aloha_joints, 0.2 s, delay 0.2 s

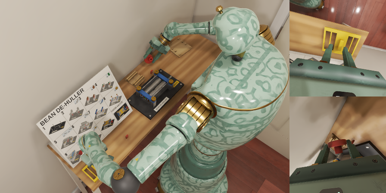R joints 50 37 -63 79 107 -57 77, 528 -121 77, 20 67 -71, -57 -51 -64, 52. L joints 16 85 -43 102 98 -72 -143, 319 502 63, 0 0 -100, 0 100 0, 31. Torso joints 434. Base. Camera -138 708 1286, 36 -42 -83, -76 -65 0
[0.271, 1.485, -0.746, 1.779, 1.713, -1.263, -2.491, 0.29, 0.874, 0.639, -1.102, 1.372, 1.863, -1.002, 1.340, 0.48, 0.434, 0.000, 0.000, 0.000]

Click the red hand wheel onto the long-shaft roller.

[0.271, 1.485, -0.746, 1.779, 1.713, -1.263, -2.491, 0.29, 0.945, 0.677, -1.147, 1.532, 1.713, -1.152, 1.001, 0.40, 0.434, 0.000, 0.000, 0.000]
